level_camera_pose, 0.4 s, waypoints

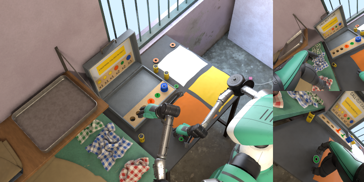R 94 1733 797, 1 100 -1, -78 1 63, 52, tips 15 13 124, 23 80 126, 6 80 125, -10 40 66, -21 39 59. L -46 1356 737, 0 100 0, 80 0 -59, 96, tips 15 12 123, 21 -106 124, 4 -106 125, -13 -107 122, -28 -104 102. Base. Camera 1751, -8 83 55, 100 10 0
R524933449501600499422501563052t500500500i500500500m500500500r500500500l500500500 L488839434500600500580500441096t500500500i500500500m500500500r500500500l500500500 B500500500

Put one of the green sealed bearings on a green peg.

R523935449501600499422501563052m500499500
